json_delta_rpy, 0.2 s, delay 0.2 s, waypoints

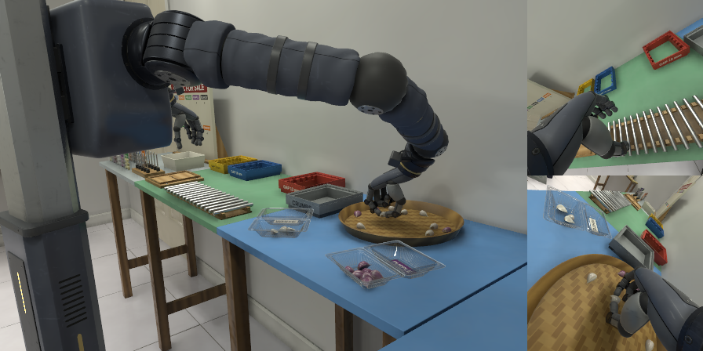R 513 -390 19, 0 0 -100, 18 98 0, 4, tips 18 33 106, 18 59 109, 7 43 69, -10 40 61, -21 39 55. L 420 220 185, 0 0 -100, -100 0 0, 60, tips 15 -10 124, 21 -84 125, 4 -84 125, -12 -85 122, -27 -87 109. Camera -387 -807 352, 73 65 -22, 66 -75 -5

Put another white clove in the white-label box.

{"right": {"position": {"x": -53.6, "y": 45.9, "z": 38.3}, "grip": 0.00, "thumb": {"thumb_x": -0.5, "thumb_y": 2.4, "thumb_z": -1.2}, "index": {"index_x": 0.5, "index_y": -4.1, "index_z": -2.5}, "middle": {"middle_x": 0.0, "middle_y": 0.0, "middle_z": -4.4}, "ring": {"ring_x": 0.1, "ring_y": 1.0, "ring_z": -3.2}, "little": {"little_x": -0.1, "little_y": 1.5, "little_z": -3.0}}, "left": {"position": {"x": -0.1, "y": -0.5, "z": 0.1}, "thumb": {"thumb_x": 0.1, "thumb_y": 0.3, "thumb_z": 0.0}, "index": {"index_x": 0.0, "index_y": -0.2, "index_z": 0.0}, "middle": {"middle_x": 0.0, "middle_y": 0.1, "middle_z": 0.0}, "ring": {"ring_x": 0.0, "ring_y": 0.2, "ring_z": 0.0}}}
